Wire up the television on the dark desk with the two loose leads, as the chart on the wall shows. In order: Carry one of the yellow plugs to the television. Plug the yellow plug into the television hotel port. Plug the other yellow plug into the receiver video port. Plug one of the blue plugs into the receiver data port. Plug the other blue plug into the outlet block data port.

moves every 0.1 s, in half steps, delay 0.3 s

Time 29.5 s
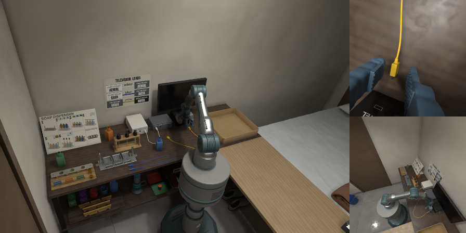C536 R565858695517598508413519455040e565722630

R504512498503498499500
hold
R501504498
R506504501
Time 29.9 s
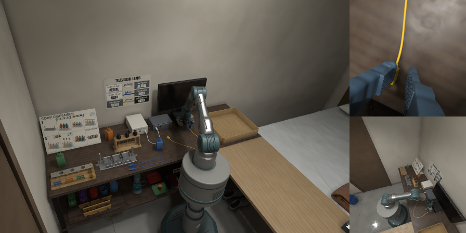C536 R566863695516598509415519451020e566725631

R511502505
R513504506
R513506506
R512508503
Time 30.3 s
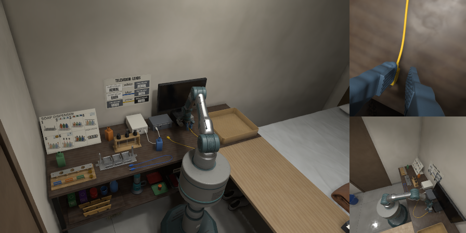C536 R567863696517598510415520451021e566725631

R511508502
R509508501
R507508500495500504500
R505504499489500519500
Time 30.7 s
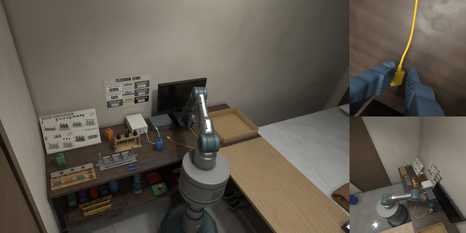C536 R570864698517598510415520451022e568726632

R504502498479500534500
R501502498476500544500
R498500499477500544479
R498500499486500529500
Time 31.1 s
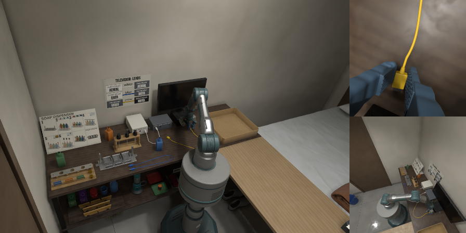C536 R572865698508600504414509450021e574730634

hold
hold
hold
R497494496
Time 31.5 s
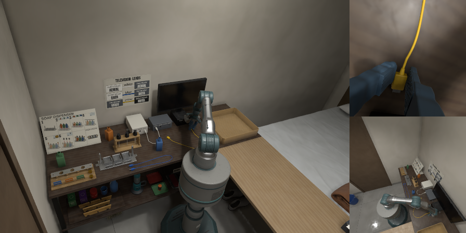C536 R572866698483598490415481451020e583736636

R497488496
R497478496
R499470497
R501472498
